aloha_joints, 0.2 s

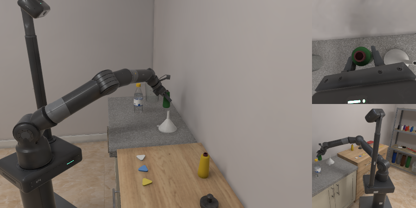R joints -42 57 61 71 -83 52 -121, 334 783 980, 35 53 -77, 83 -55 0, 43. Camera 1120 -534 1579, -51 77 -39, 83 56 3
[-0.735, 0.997, 1.065, 1.247, -1.440, 0.909, -2.111, 0.39]

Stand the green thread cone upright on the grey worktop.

[-0.766, 1.046, 1.021, 1.251, -1.500, 0.863, -2.050, 0.35]
